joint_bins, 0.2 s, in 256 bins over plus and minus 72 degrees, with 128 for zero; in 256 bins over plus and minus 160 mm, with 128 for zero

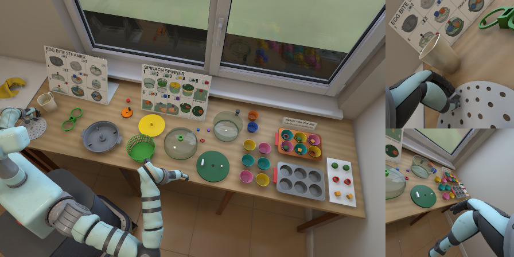R joints 19 83 11 126 105 -129 117, 421 -430 281, 0 -1 -100, 77 -64 0, 81, tips 13 -10 103, 18 89 104, 3 90 105. L joints -8 25 43 106 62 -86 16, 314 575 16, 0 0 -100, -92 -39 0, 17, tips 13 -25 104, 18 -57 106, 4 -53 105. Torso joints 226. Base. Camera 144 -679 1354, 44 27 -86, 57 -82 3

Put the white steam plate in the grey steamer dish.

128 128 128 128 128 128 128 255 128 128 128 128 128 128 128 128 128 128 128 128 128 128 128 128 39 128 126 128 128 128 128 128 130 128 128 128 128 128
